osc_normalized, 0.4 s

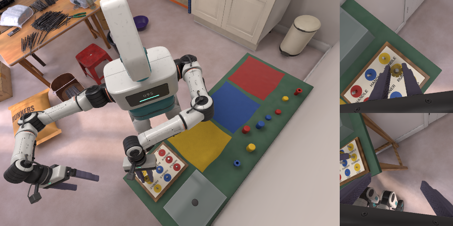R 410 -396 910, 20 35 -92, -6 -93 -37, 128. L 480 -133 859, 33 -8 -94, -25 -97 0, 29. Base. Camera 624 16 1702, -45 6 -89, 32 94 -10

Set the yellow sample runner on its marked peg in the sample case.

[0.000, 0.000, 0.000, 0.000, 0.000, 0.000, -1.00, -0.004, 0.000, -0.061, 0.000, 0.000, 0.000, 0.65, 0.000, 0.000, 0.000]
